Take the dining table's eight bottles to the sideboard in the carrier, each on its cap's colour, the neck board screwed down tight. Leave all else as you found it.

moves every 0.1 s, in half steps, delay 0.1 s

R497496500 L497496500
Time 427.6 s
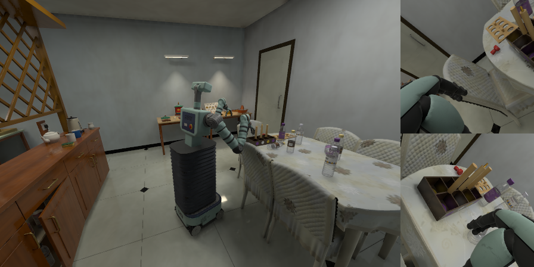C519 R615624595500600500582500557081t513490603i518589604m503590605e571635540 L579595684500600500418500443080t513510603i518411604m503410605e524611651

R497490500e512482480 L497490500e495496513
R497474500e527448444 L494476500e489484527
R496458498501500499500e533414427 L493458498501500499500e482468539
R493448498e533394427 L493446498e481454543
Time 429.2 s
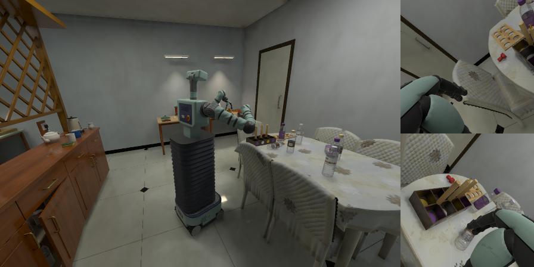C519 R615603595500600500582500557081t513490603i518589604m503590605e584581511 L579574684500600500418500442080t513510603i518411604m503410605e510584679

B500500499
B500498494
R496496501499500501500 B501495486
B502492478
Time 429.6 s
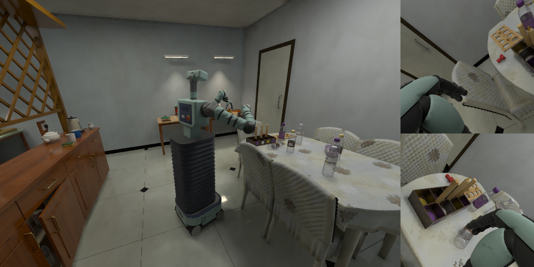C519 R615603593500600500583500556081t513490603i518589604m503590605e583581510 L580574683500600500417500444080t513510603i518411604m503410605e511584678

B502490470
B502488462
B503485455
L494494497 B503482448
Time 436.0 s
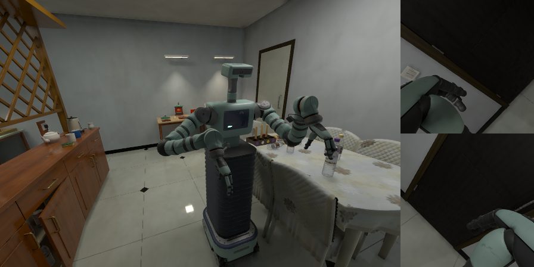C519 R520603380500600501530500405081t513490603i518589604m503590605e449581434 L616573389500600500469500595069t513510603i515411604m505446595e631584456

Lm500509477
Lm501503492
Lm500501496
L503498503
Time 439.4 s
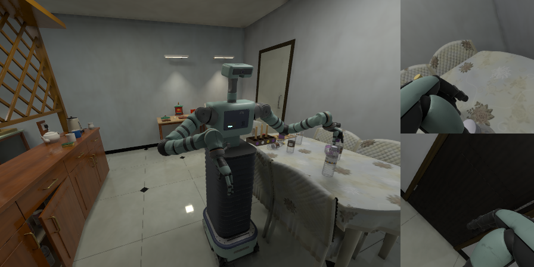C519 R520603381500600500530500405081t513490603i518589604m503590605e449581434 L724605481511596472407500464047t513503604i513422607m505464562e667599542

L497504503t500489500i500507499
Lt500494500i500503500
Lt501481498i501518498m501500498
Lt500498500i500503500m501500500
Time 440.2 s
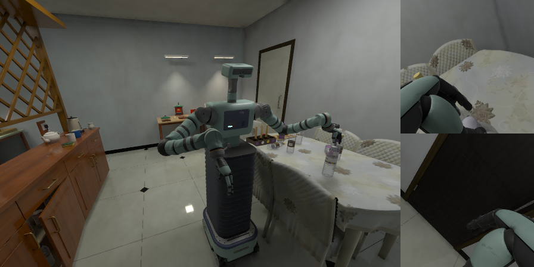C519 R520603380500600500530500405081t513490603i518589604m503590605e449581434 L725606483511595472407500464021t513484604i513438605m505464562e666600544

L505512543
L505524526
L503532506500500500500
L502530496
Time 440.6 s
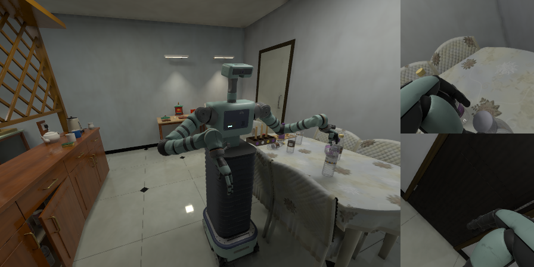C519 R520603381500600500530500405081t513490603i518589604m503590605e449581434 L726611489511595472406500465028t512489604i513433605m505464562e663600550

L500522494
L500512497
hold
hold
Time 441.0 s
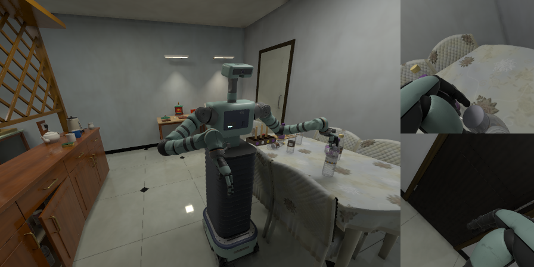C519 R520603380500600500530500405081t513490603i518589604m503590605e449581434 L726616488511595472406500465028t512489604i513433605m505464562e661602550

Lt500497500i500503500
Lt500495500i500505500
hold
L499496501t500495500i500505500
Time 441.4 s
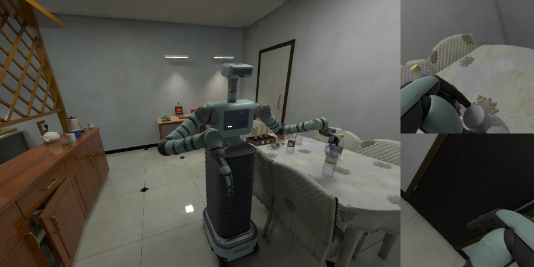C519 R520603381500600500530500405081t513490603i518589604m503590605e449581434 L726616488511595472406500465024t512486604i513436605m505464562e661602550

Li500504500
Lt500497500i500504500
Lt500497500i500504500
Lt500497500i500504500
Lt500501500i500499500
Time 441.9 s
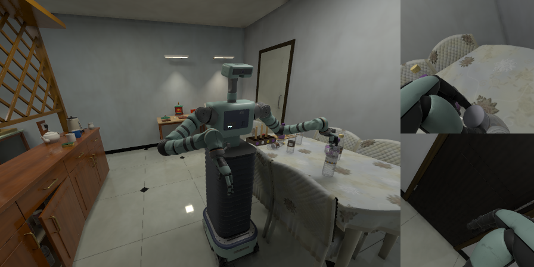C519 R520603381500600500530500405081t513490603i518589604m503590605e449581434 L726616488511595472406500465017t512482604i513441605m505464562e661602550

Lt501497499i501503499m500500499
Lt501492498i501508498m500500497
Lt501490498i501510498
Lm500500497
Lt500490498i501510498m500500497
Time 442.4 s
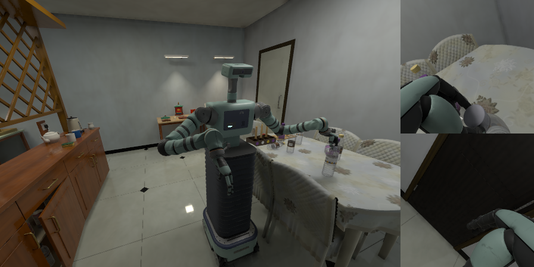C519 R520603381500600500530500405081t513490603i518589604m503590605e449581434 L726616488511595472406500465015t513481604i513443605m505464560e661602550

hold
Lt500489498m500500497
Lt501488498i501511497
Lm500500497
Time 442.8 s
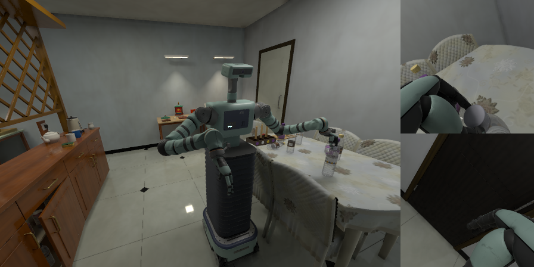C519 R520603381500600500530500405081t513490603i518589604m503590605e449581434 L726616488511595472406500465015t512480604i513443605m506463556e661602550

L499496501i502511497e475540460
Le451574414
Lm500499499e445574390
Le445558381
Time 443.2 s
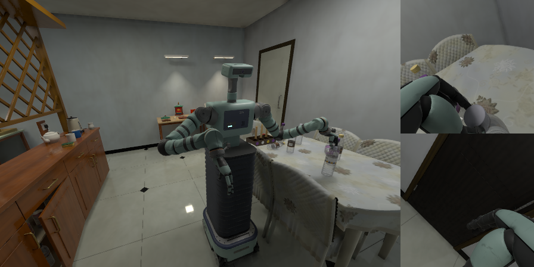C519 R520603381500600500530500405081t513490603i518589604m503590605e450581434 L726615488510595472406500465014t512480604i513443605m506463554e653614535

Le448538379
Le453520379
Le459506382
Le465492385
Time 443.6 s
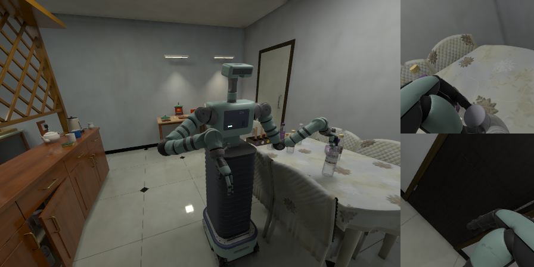C519 R520603380500600500530500405081t513490603i518589604m503590605e449581434 L726615488510595471406500465015t512480604i513443605m506463553e645619515

Le469478386
Le473466390
Le478456396
Le483446401
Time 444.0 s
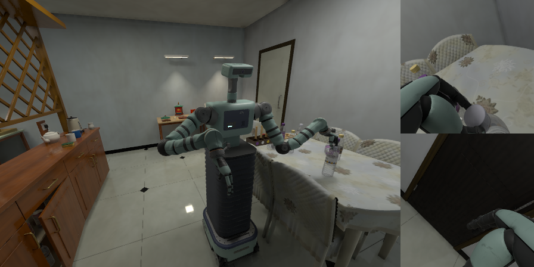C519 R520603380500600500530500405081t513490603i518589604m503590605e449581434 L726615488510595471406500465015t512480604i513443605m506463553e639615491

Le488436406
Le492426414
Le496418421
Le500410428
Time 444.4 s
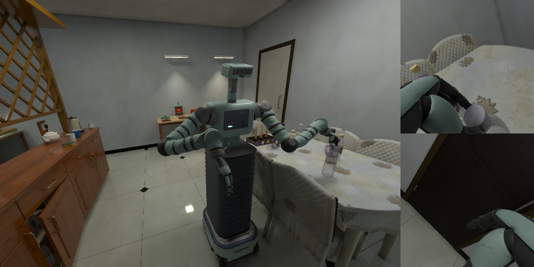C519 R520603380500600500530500405081t513490603i518589604m503590605e449581434 L726616488511595471406500465015t512480604i513443605m506463553e636601470

L499486501e506420445
L499468501501496501500e506446469
L500446503501492501500e506460480
L500422503500488500500e509452480
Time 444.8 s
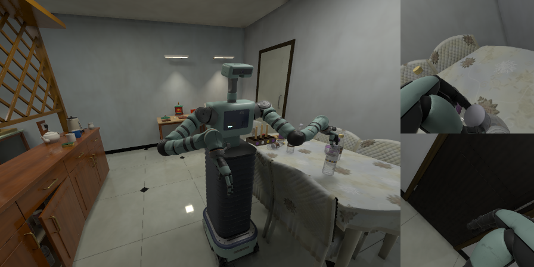C519 R520603380500600500530500405081t513490603i518589604m503590605e449581434 L726609488511595472407500462015t512480604i513443605m506463553e638583458

L498406504500486500500
L497398503500484500500
L497394506500482500500
L497394511500482500500t503488497m500500499
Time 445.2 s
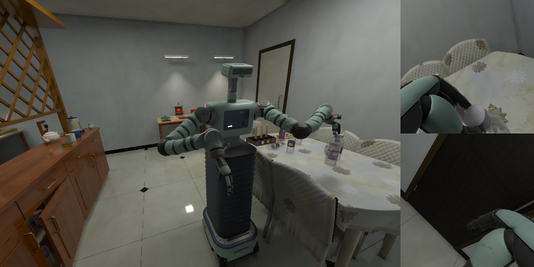C519 R520603381500600500530500405081t513490603i518589604m503590605e449581435 L726591488514595473412500453015t512480604i513443605m506463553e639572454

L492398524500480500500
L489404538500478500500
L486414555500476500500
L480426572501474501500t500489497
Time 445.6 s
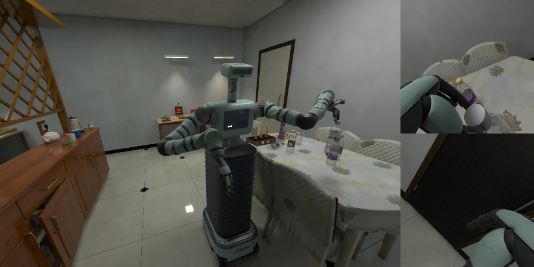C519 R520603380500600500530500405081t513490603i518589604m503590605e449581435 L724569495518595476421500439015t514480604i513443605m506463553e643558452

L475444584501474501500
L472462593500474500500
L474476597500474500500e540492525
L474486600500476500500
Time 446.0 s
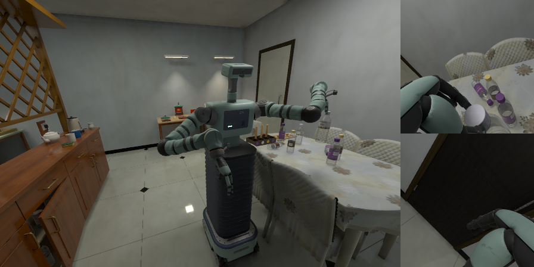C519 R520603381500600500530500405081t513490603i518589604m503590605e449581435 L718558514522595480435499424015t513480604i513443605m506463552e650549455

L472492601501476499500
L471494603501476501500
L469494601501476501500
L469494601501476501500
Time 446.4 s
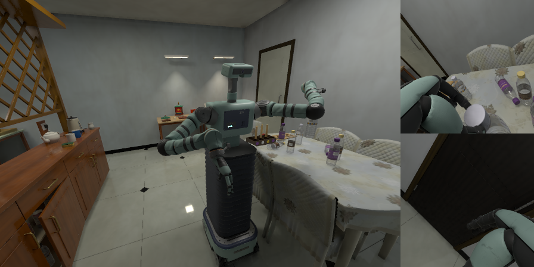C519 R520603381500600500530500405081t513490603i518589604m503590605e449581435 L712556536525595484450499414015t513480604i513443605m506463552e660547463

L472494601500476500500e551496556
L472494601501476499500
L471494603503476500500
L469492601501476501500
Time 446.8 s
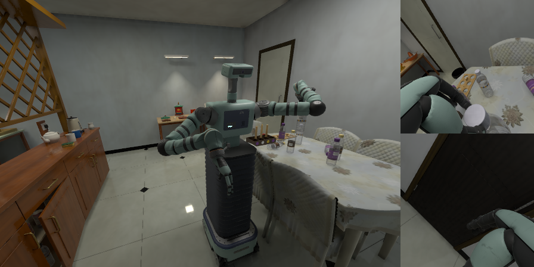C519 R520603381500600500530500405081t513490603i518589604m503590605e449581434 L706556559528595489466499406015t513480604i513443605m506463552e672545476

L471492600500476500500
L471492600501476499500
L469494601501476499500e531496579
L469494601500476500500
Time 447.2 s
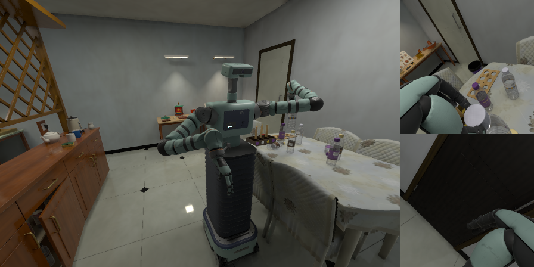C519 R520603381500600501530500405081t513490603i518589604m503590605e449581434 L699555584529595495486499401015t513480604i513443605m506463552e682541497

L471494600501476501500
L471492600503476500500
L471492600501476499500
L471494600501476499500
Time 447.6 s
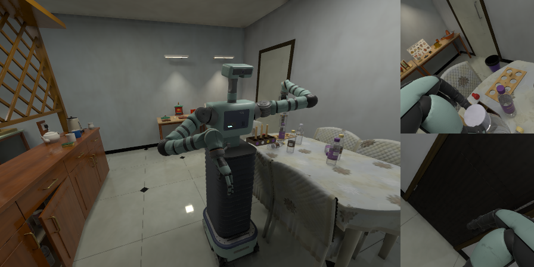C519 R520603381500600500530500405081t513490603i518589604m503590605e449581434 L693554603529596500502499400015t513480604i513443605m506463552e684538510

L472492601503476500500
L472492601503476500500
L469492601501476499500
L471492600501476499500
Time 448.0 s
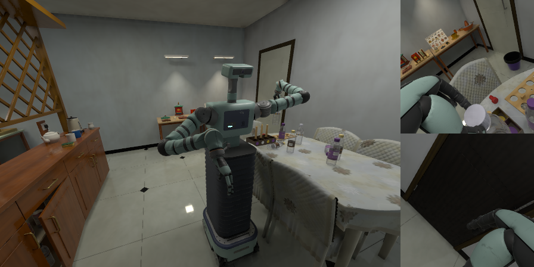C519 R520603381500600500530500405081t513490603i518589604m503590605e449581434 L687553626529596505521499402015t513480604i513443605m506463552e683533529

L472494601503478500500
L472494601503478500500
L474498594501478499500
L475504587501478499500
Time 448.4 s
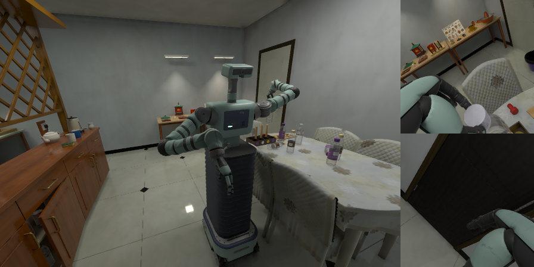C519 R520603381500600500530500405081t513490603i518589604m503590605e449581434 L680552648527596510538499407015t513480604i513443605m506463552e677526548

L480504572503482500500
L487504551503488500500
L494504528501494499500
L498500510501498499500
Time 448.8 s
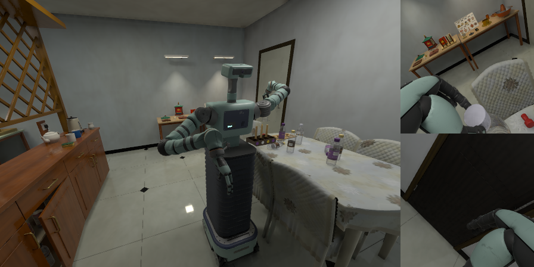C519 R520603381500600500530500405081t513490603i518589604m503590605e449581434 L676554663526596513548499412015t513480604i513443605m506463552e667524562

hold
hold
hold
hold
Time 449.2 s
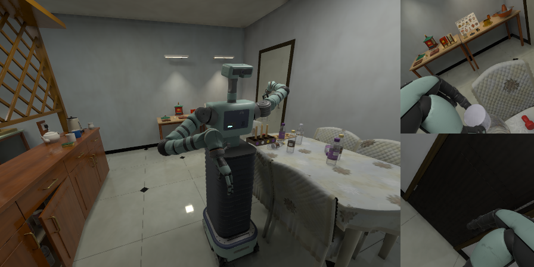C519 R520603381500600500530500405081t513490603i518589604m503590605e449581434 L676554663526596514549500413015t513480604i513443605m506463552e666524564

hold
L499496499
hold
hold
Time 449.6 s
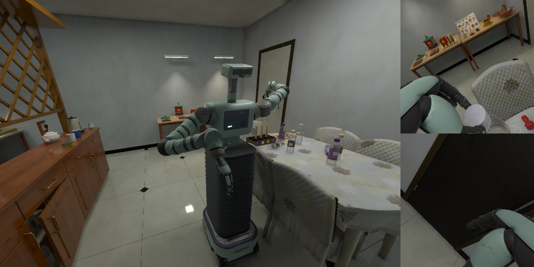C519 R520603381500600500530500405081t513490603i518589604m503590605e449581434 L676554663526596514549500413015t513480604i513443605m506463552e666524564

hold
L500496500
hold
hold
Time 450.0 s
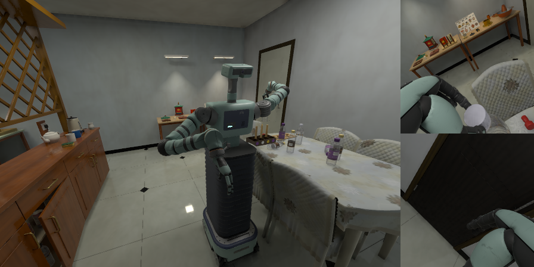C519 R520603381500600500530500405081t513490603i518589604m503590605e449581434 L676554663526596514549500413015t513480604i513443605m506463552e666524564

hold
hold
hold
L494510506500498500500
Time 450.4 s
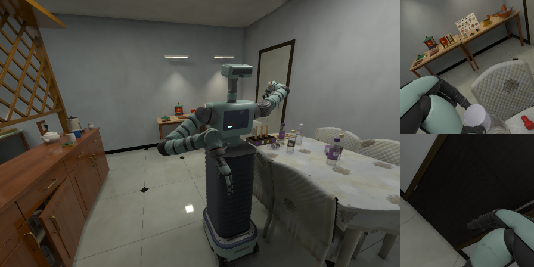C519 R520603381500600500530500405081t513490603i518589604m503590605e449581434 L676554663526596514549500413015t513480604i513443605m506463552e666524564

L491526511500496500500
L490544515500494500500
L490558518500494500500
L493572513
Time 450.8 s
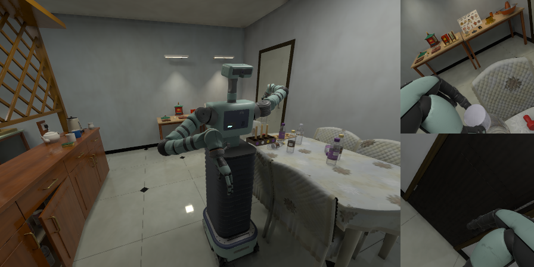C519 R520603381500600500530500405081t513490603i518589604m503590605e449581434 L675562666525596515552500414015t513480604i513443605m506463552e666525565

L497582506501498501500
L497586500
L499584499
L499576499
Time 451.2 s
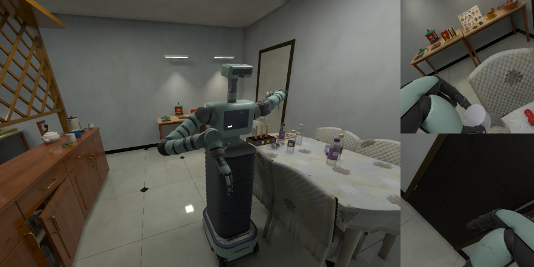C519 R520603381500600500530500405081t513490603i518589604m503590605e449581434 L674581667525596515553500415015t513480604i513443605m506463552e666530567

L499564499
L499546499
L499528499
L497512500
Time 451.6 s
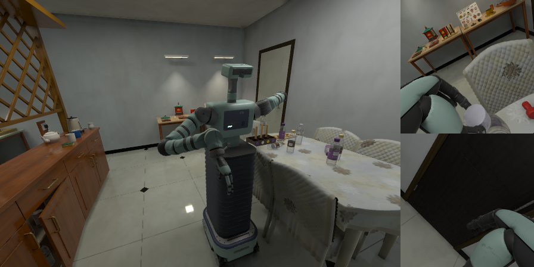C519 R520603381500600500530500405081t513490603i518589604m503590605e449581434 L674594667524596515553500415015t513480604i513443605m506463552e666535569

hold
L499496499
hold
hold
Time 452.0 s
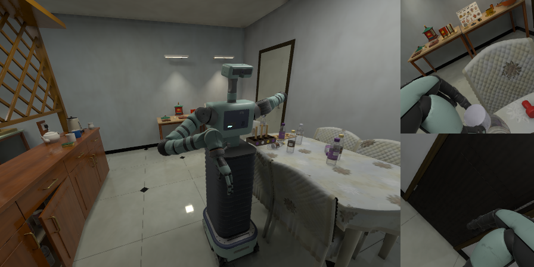C519 R520603381500600500530500405081t513490603i518589604m503590605e449581434 L674596667525596516553500415015t513480604i513443605m506463552e666535569

hold
Lt500489498
L496498498
L493506496503500500500e502492496
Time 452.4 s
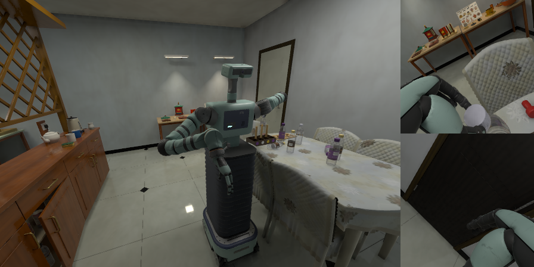C519 R520603381500600500530500405081t513490603i518589604m503590605e449581434 L674596667524596516553500415015t513480604i513443605m506463552e666535569

L490514493506500500500
L492520494
L496526498
L500530500
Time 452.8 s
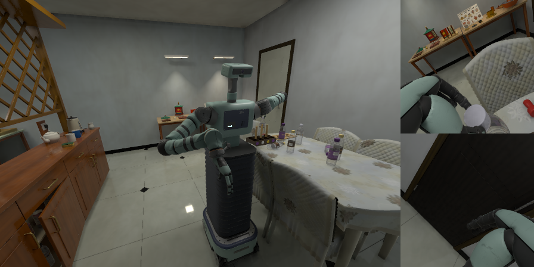C519 R520603381500600500530500405081t513490603i518589604m503590605e450581434 L673600666524595518553502415015t512480604i513443605m506463552e666535568

L500534500
L499536499
L499538499
L497534500
